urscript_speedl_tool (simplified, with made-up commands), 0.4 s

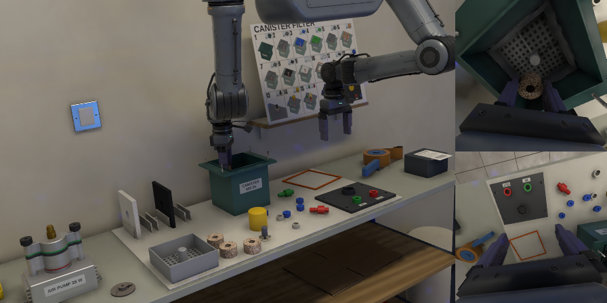R 330 413 1569, 0 100 0, -86 0 -52, 94. L -51 502 1590, 0 100 0, -23 0 -97, 47. Base. Camera 651, -3 27 96, 100 9 0

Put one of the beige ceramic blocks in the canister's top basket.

right: speedl(in_tool([0.000, 0.000, 0.000, 0.00, 0.00, 0.00]), a=5)
right: rq_move(0)
left: speedl(in_tool([0.000, 0.003, 0.113, 0.00, 0.00, 0.00]), a=5)
left: rq_move(148)
set_base([0.000, 0.000, 0.000])
